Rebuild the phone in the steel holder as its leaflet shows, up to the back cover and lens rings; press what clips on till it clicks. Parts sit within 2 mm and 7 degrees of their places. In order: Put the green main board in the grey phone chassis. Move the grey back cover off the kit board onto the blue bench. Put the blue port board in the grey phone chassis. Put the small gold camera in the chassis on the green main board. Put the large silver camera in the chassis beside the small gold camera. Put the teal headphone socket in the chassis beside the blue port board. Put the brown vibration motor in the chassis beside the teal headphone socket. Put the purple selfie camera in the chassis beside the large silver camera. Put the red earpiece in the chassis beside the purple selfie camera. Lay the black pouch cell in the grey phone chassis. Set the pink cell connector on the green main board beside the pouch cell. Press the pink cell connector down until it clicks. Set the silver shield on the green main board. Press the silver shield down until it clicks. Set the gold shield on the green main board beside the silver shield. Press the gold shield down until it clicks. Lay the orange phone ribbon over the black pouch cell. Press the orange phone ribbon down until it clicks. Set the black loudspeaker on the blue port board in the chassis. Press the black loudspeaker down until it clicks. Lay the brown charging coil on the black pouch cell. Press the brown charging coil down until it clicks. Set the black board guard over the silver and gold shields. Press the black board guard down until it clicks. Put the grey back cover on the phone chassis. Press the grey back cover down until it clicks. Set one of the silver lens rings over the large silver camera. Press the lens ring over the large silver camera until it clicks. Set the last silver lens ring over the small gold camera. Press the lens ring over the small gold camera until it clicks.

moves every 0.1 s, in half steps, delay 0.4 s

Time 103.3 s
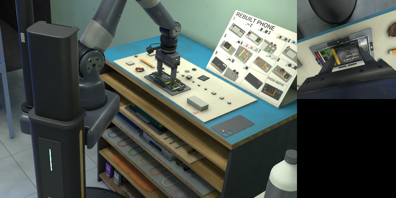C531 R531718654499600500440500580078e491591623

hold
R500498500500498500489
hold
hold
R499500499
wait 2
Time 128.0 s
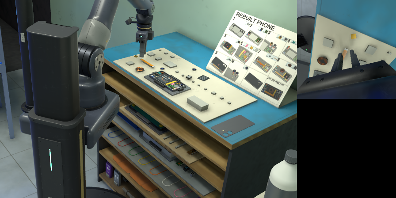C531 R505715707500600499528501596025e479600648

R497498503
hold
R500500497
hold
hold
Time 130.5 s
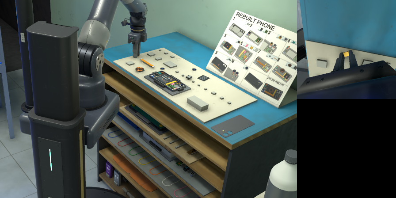C531 R499721717500600500541500591017e476607657

R501486493500498500493
R510470480500492500500
R519460461500486500493
R531460436500476500500
R540468417500470500500
R545478408500466500500
R546488407500464500500
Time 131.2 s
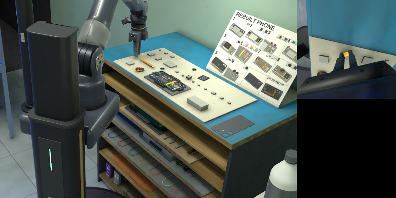C531 R500717714500600499537501593016e476605655

R546496407500464500500
R545498408499466499500
R545498408499466499500
R545500408500466500500
R545500408500464500500
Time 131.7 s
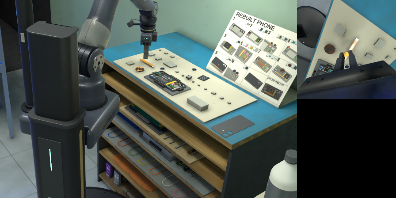C531 R510711694500600500511500599016e479594640

R545500408499464499500
R545502406499464499500
R545506406499464499500
R543510410499466499500
R544514413499466501500
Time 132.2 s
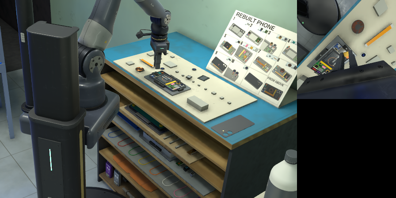C531 R523711667499600501475499597016e484589627

R537518426499472501500
R530518443499478499500
R515512468499488499500
R505506488
R501502499500498500500
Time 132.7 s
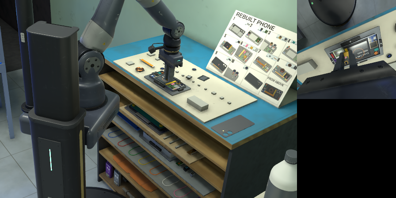C531 R535714642499600500446499584016e490588617

R500500500
hold
hold
hold
hold
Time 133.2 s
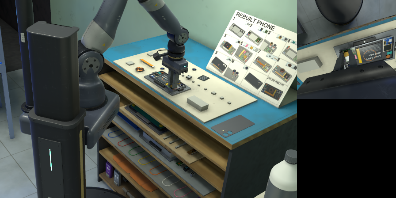C531 R538716636499600500439500579016e494589614

R499500501
hold
R499500501
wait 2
R499502499
R499504499
hold
R500502500500500500510
R500500500500500500505
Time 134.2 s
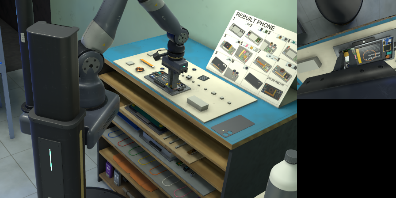C531 R538717637499600500439499579016e494590614

R499500499
hold
hold
hold
R500494500
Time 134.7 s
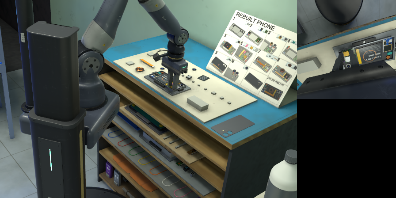C531 R538717637499600500439499579021e494590615

R499492499499500499479
R499494499
hold
R500498500
hold
hold
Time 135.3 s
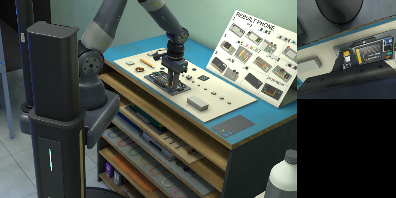C531 R537716636500600499439500579017e493589614

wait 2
R500504500
R500506500
R499508499
R499508499
R499510499
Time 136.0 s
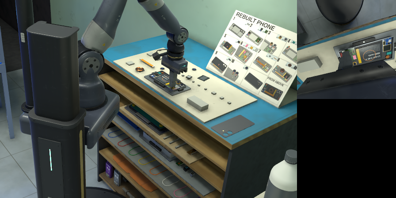C531 R537716636500600499439500579000e493589614

R499512499
hold
hold
R497504500
R497496500501500501540
R495482506501500501540
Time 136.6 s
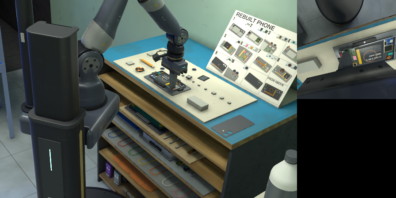C531 R538718637500600499439500579000e494590615

R491470516500500500540
R481470542500500500540
R471480568500500500540
R465490584500500500540
R462496590500500500540
R461498591500500500540
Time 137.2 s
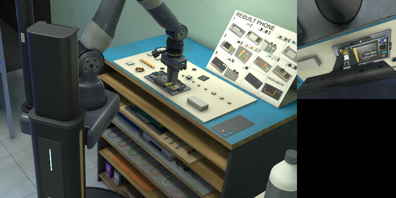C531 R537714638499600500439500579019e491588614

R460500593501500501540
R461500591501500501540
R461500591500500500537
R460504593
R461508591503502500500
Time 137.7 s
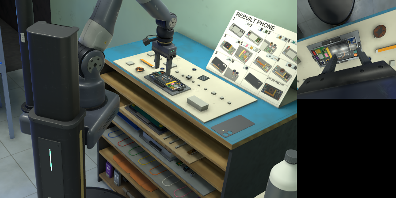C531 R526711663500600499439501579069e486589624

R463512585
R467512575501500501500
R479510551
R490506523
R496502507
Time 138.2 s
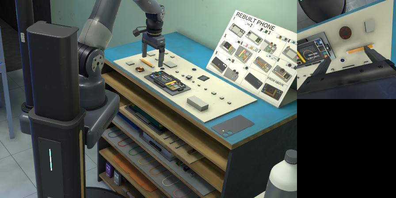C531 R516713688500600499440501580110e483594637

hold
R500500500
hold
hold
hold
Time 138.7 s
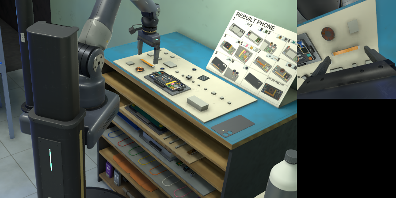C531 R512715698499600499440500580110e482598644

hold
hold
R500498497
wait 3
R500506494
R500514492
R498520493
R497518494
R498512496
R500506497
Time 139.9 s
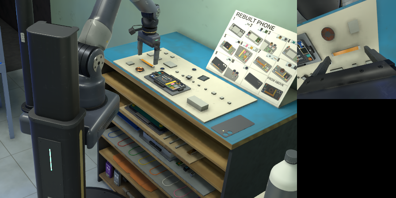C531 R512716697499600500440500580110e482598644

hold
hold
R501498499500500500489
hold
R499500499
